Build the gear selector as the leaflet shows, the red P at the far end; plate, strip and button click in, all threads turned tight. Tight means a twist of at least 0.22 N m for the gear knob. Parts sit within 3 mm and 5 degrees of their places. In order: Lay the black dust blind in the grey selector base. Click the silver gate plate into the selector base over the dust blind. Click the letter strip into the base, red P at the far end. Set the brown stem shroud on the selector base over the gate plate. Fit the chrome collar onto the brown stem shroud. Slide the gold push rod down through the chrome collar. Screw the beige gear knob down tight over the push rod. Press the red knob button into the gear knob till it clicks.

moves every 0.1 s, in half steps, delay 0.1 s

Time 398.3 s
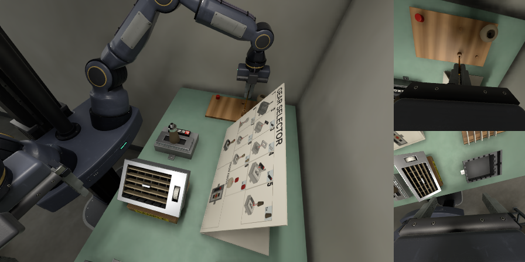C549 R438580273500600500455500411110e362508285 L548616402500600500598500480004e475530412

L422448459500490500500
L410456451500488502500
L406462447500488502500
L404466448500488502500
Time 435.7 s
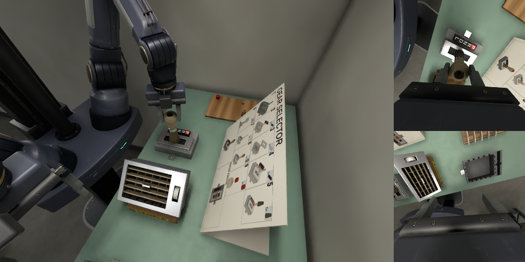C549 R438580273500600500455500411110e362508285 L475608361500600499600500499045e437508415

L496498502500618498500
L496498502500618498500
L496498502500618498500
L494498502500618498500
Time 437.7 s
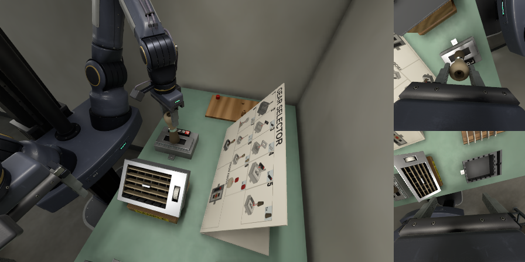C549 R438580272500600500455500411110e362508285 L474609360499600499442500581045e442510420

L502498508500516498500
hold
hold
L500498508500502498511
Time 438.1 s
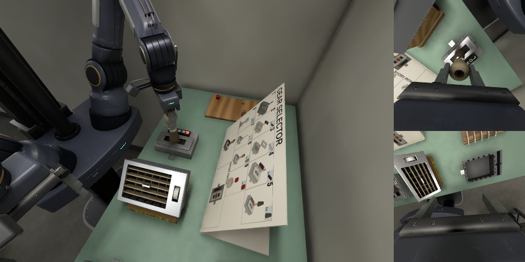C549 R438580272500600500455500411110e362508285 L474609360500600499460501592045e442510420

hold
hold
L500498504500500500500
L498488500
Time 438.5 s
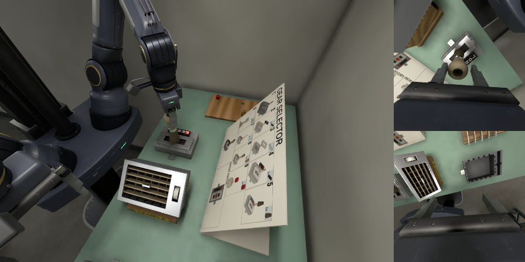C549 R438580273500600500455500411110e362508285 L475609361501600499461501592056e442510421

L498468498
L496454500
L498452500
L498466500
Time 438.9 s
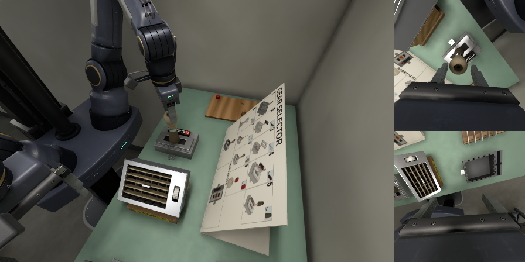C549 R438580273500600500455500411110e362508285 L475602361501600499461501592056e439510422

L500484500
L498496502
hold
hold
hold
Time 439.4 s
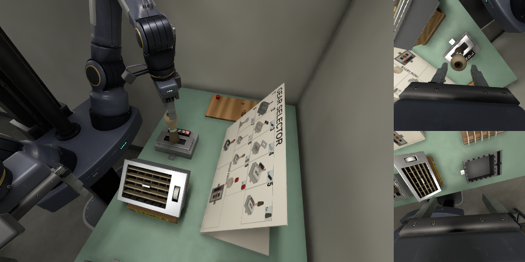C549 R438580273500600500455500411110e362508285 L475599361501600499461501592056e437509423

L513488518500498498477
L529480537502494498500
L550484558504484494500
L563496574506472490500
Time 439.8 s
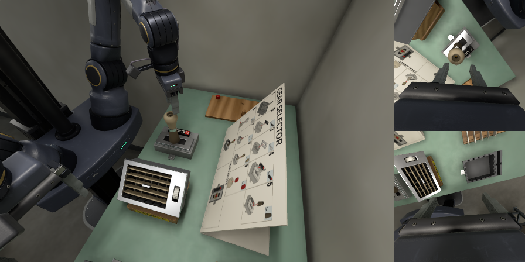C549 R438580273500600500455500411110e362508285 L479597365502600500458500591043e435509424

L569510582508466488500
L567522584507466486500
L563532584510466488500
L559536584510466488500
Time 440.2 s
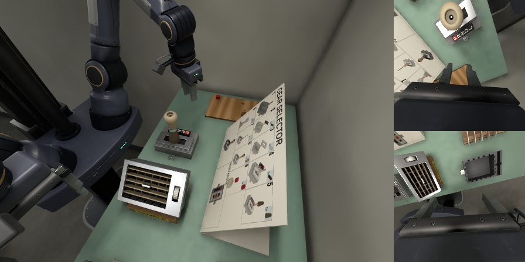C549 R438580273500600500455500411110e362508285 L493600382509599506439501579033e434509426

L557540584512466488500
L555544586512464490500
L551546584512464490500
L547548586514466491500
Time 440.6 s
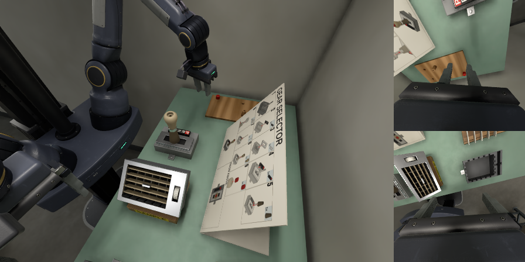C549 R438580273500600500455500411110e362508285 L505608399513598517421500561033e439510425

L541546585514468491500
L541548589514466491500
L539548589514466491500
L537548589514466493500
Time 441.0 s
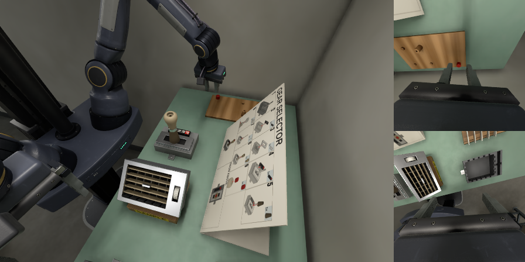C549 R438580273500600500455500411110e362508285 L514619417513595529409500541033e448513423

L533544581512470496500
L527542573512476498500
L520534557508484498500
L513520536
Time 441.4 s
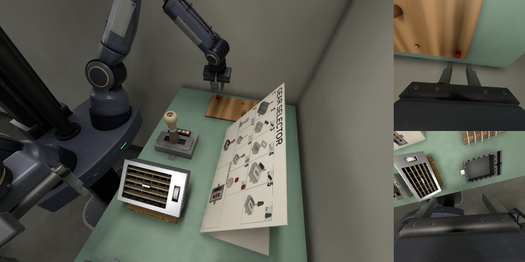C549 R438580273500600500455500411110e362508285 L521628433508592539402499522033e459519422

L507508520
hold
hold
hold
L498498498500498500500
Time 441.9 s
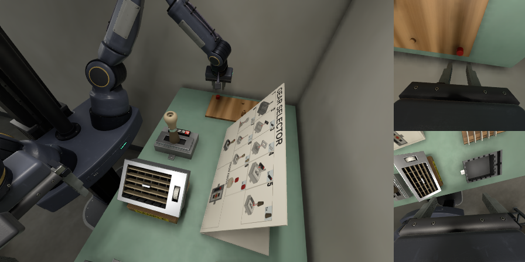C549 R438580273500600500455500411110e362508285 L522630436508591540402500520033e462521423

L498502498
L498516498
L498532498
L498540498
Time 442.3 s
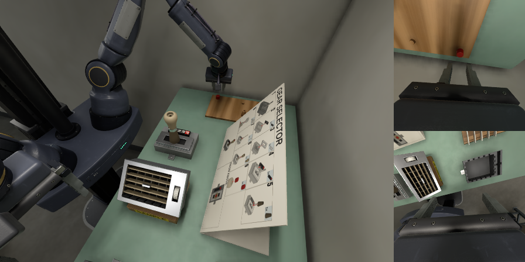C549 R438580273500600500455500411110e362508285 L522632436508591540402500520033e463522422

L498536498
L498532500
L496528500
L498514500
